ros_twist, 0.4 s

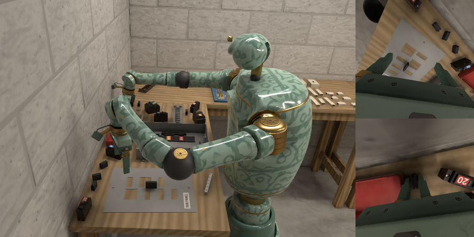R 658 -463 882, 22 0 -98, 2 -100 0, 21. L 561 169 1010, 0 0 -100, 43 -90 0, 110. Base. Camera 387 1053 1661, -2 -88 -47, -100 0 4

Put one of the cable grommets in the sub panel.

right_twist: {linear: {x: 0.000, y: 0.001, z: 0.019}, angular: {x: 0.00, y: 0.00, z: 0.00}}
right_gripper: {position: 0.000}
left_twist: {linear: {x: 0.000, y: 0.000, z: 0.000}, angular: {x: 0.00, y: 0.00, z: 0.00}}
left_gripper: {position: 0.110}
cmd_vel: {linear: {x: 0.000, y: 0.000}, angular: {z: 0.000}}
